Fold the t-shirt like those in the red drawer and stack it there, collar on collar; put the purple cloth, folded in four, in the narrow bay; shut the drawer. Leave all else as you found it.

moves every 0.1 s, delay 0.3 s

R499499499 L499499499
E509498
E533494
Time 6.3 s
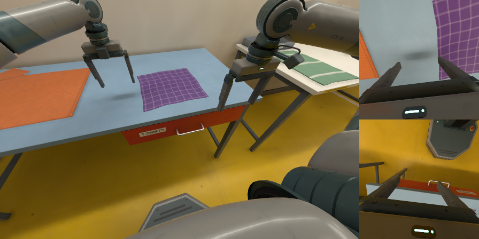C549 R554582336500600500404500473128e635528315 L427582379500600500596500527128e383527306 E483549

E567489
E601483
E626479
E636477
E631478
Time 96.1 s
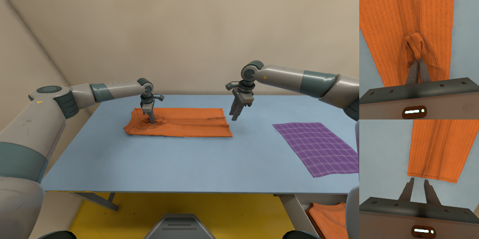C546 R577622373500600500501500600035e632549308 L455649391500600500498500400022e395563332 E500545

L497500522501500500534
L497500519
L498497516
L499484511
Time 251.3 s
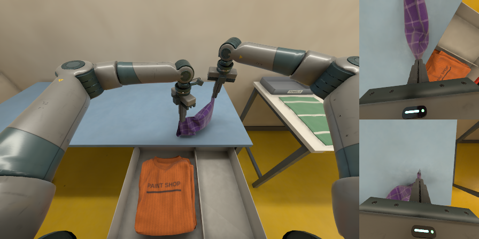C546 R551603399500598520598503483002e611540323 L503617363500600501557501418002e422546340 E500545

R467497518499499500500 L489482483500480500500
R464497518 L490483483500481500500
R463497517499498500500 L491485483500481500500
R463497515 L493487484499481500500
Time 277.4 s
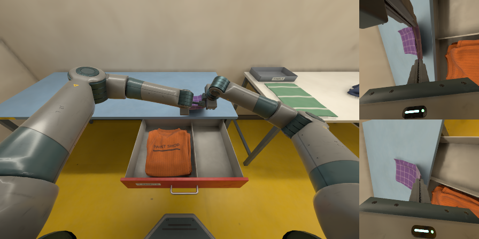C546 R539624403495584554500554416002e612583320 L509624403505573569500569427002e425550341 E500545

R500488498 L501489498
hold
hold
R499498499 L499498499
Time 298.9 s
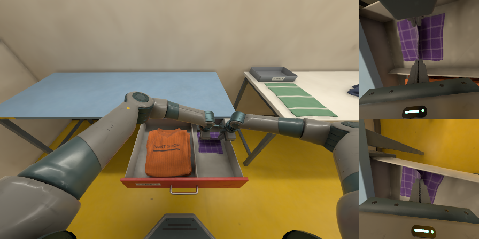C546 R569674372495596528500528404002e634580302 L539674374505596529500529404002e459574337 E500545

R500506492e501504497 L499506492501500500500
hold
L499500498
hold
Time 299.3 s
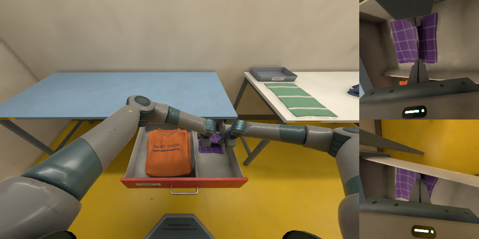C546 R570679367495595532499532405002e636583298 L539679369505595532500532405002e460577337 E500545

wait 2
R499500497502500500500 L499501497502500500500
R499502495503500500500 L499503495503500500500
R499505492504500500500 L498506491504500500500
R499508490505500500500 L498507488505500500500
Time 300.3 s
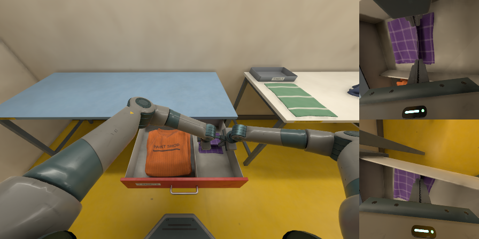C546 R570682364495593535499535406002e637585296 L539682366506593535500535406002e460579336 E500545

R499506490505500500500e503518485 L499506490504500500500
R499504492e502515488 L499504493504500500500
L499502495
R499500497502500500500 L499501497
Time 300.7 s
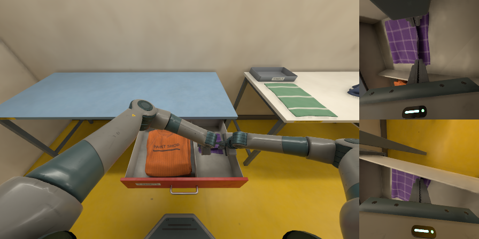C545 R569685361495591541499541409002e639590292 L539685362505591541500541409002e461581335 E500545

hold
hold
hold
hold
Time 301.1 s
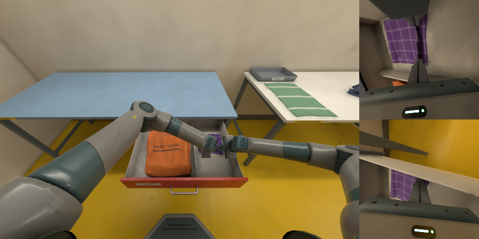C545 R569686359495590543500543410002e639593288 L539686361505590544500544410002e462582335 E500545

hold
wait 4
R499499500500500499522 L500499500500500500522
hold
hold
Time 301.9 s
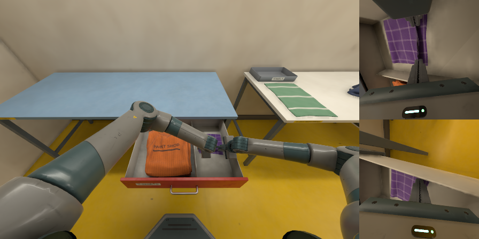C545 R569686359495590544500544410002e640593288 L539686361505590544500544410002e462582335 E500545

R500499499500500500500
hold
hold
R499497496 L499496496
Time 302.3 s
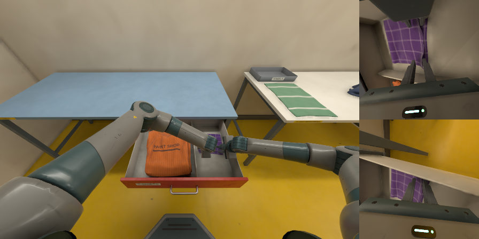C545 R569686359495590544500544410024e639594288 L539686361505590544500544410024e462582335 E500545

R499493490e503505491 L499493490
R499486483499500500500e507507484 L499486484
R500477478498500500500e509507480 L499478478499500500500e500484504
R500469478497500500500 L499470475498500500500
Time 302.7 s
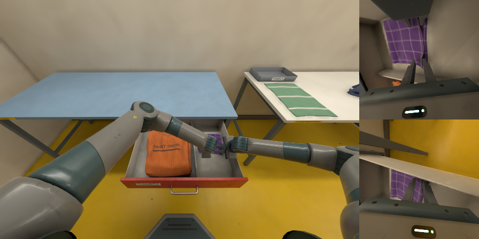C545 R569686358495590544500544410024e640593288 L539686360505590544500544410024e462582335 E500545

R500464481495500500500 L498464477496500500500
R499460485494500500500 L497461480495500501500
R500458488493500499500 L496459483494499501500
R499457489492500499500 L495459484494499501500
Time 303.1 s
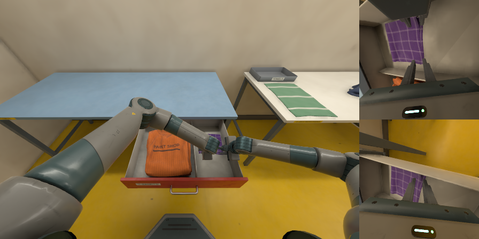C545 R569680353495591542499542409024e642595283 L538680354506590543500543410024e461579336 E500545

R500456490492499499500e504475509 L496460483494499501500e494471506
R501456491492498499500e504474509 L495461483495500501500
R502455492493495497500e504472510 L493463482496500502500
R504456492493492496500 L491465480497500502500
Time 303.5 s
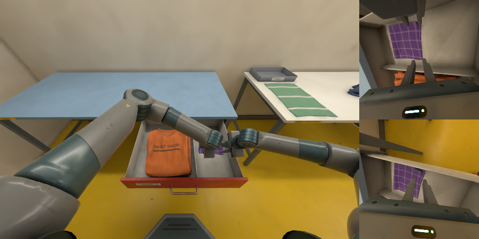C545 R569667349495593535500535406024e644590283 L537668349504592538500538407024e459571338 E500545

R506456492494490495500 L489467480
R508457492494489495500 L488468479498499501500
R511457493494489495500 L486470478498499502500
R512458493494490495500 L485472478
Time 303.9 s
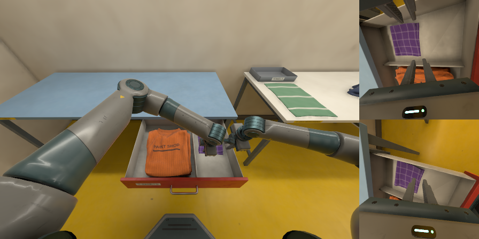C545 R570654347496596528506528404024e646581285 L536657344503594534499534406024e457562339 E500545

R512461495494491495500 L485475479498499502500
R511467495495492496500 L486479482
R509473497496493497500 L488484485
R506481498 L492490489
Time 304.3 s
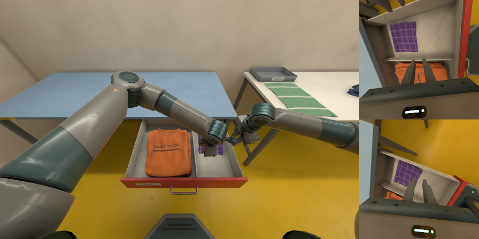C545 R574641345498598522518522404024e647574286 L532648337502595532500532405024e455555340 E500545

R503489498 L495494493
hold
R500498499500500499500
hold
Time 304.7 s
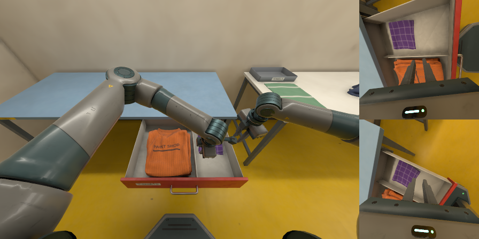C545 R577633344499598518525517405024e648569286 L528643333501595531500531405024e453552341 E500545

hold
hold
L496500492500500500476
L492501483501500500500
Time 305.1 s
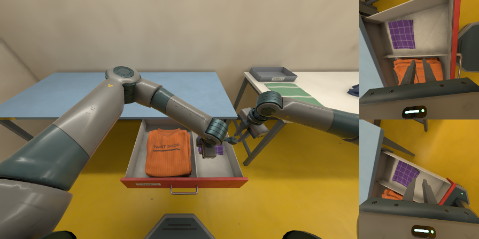C545 R577633344500598517525517405024e648569286 L528643333500595531500531405024e453551340 E500545

L487503471502500500500
L482505462503500500500e506505499
Re500498501 L480508457503500500500e510506500
L478510455503500500500e512510498
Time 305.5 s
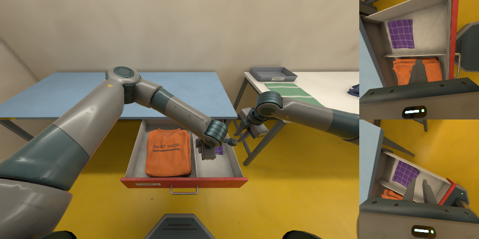C545 R577633344500598517525517405024e648569286 L527643330500595532500532405000e453551340 E500545

L477512455503500500500
L477514455503500500500
L477515455
L477515455502501501500
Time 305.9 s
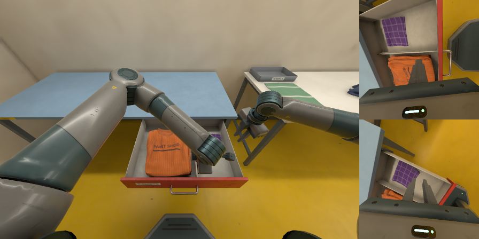C545 R577632344500598517525517405024e648568287 L521645318500594535500535406000e455553340 E500545

L477517456
L477520458
L478528467
L480535477
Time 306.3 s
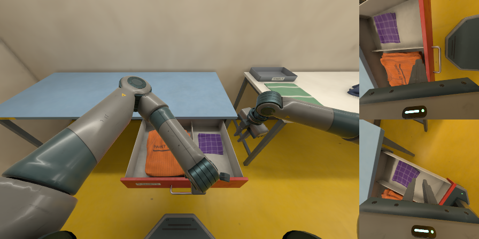C545 R577632344500598517525517405024e648568287 L514650305501593537499537407000e460559339 E500545

L484539489
L488539498e492526497
L492533503e491519498
L495525505e492512499
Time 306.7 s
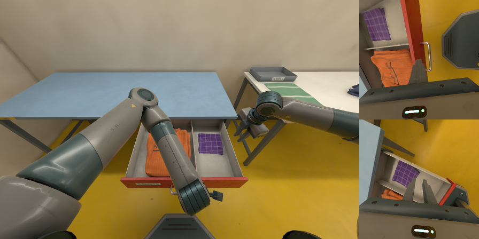C545 R577632344500598517525517405024e648568287 L507659295500593538499538407000e464569337 E500545

L497515503
hold
hold
hold
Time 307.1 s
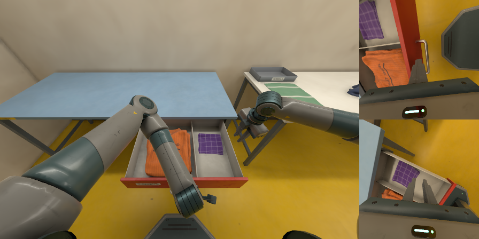C545 R577633344500598517525517405024e648568287 L505669296500593538499538407000e462577336 E500545

hold
L500500503
L500500507
L500499512501500499500
L499499516
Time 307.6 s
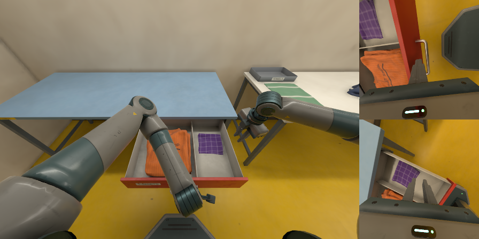C545 R577633344500598517525517405024e648568287 L505670296500593538499538407000e461578336 E500545

L499499521502500500500
L498499527503500500500
L498499532503500500500
L498499536503500500500e484484505
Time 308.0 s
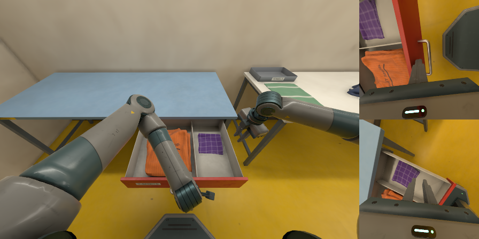C545 R577633344500598517525517405024e648568287 L505671300501593538499538407000e459577337 E500545

L498499541504500500500e484482505
L498499544504500500500e484480505
L498499546504500500500
L498499548504499500500
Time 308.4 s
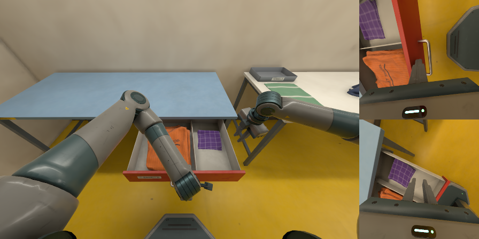C545 R577633344500598517525517405024e648568287 L505671309501592540498540408000e454573339 E500545

L498499548505499500500
L498498548505499500500
L498498548505500500500
L498498548505500500500e489486502
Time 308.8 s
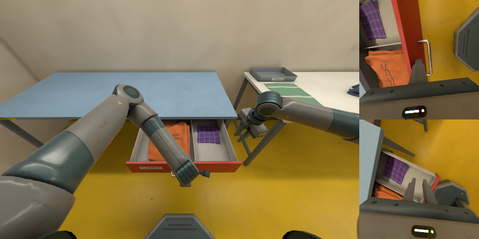C545 R577633344500598517525517405024e648568287 L505671322501591542499542409000e449567341 E500545

L498498548
L498498547505499501500
L498498548505499501500e489496501
L498498548e482507500
